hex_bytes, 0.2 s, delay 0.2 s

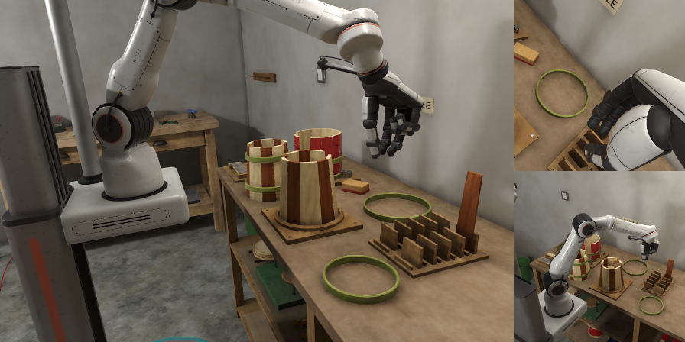R 289 244 893, -6 100 -2, 82 6 57, 22, tips 21 45 177, 34 88 178, 9 88 178, -14 57 94, -30 56 84. Base. Camera 494, -2 30 95, 100 8 0

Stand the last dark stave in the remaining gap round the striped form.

67290B8147DC8078C4D6C800800800800800800800800800800800800800800800800800800
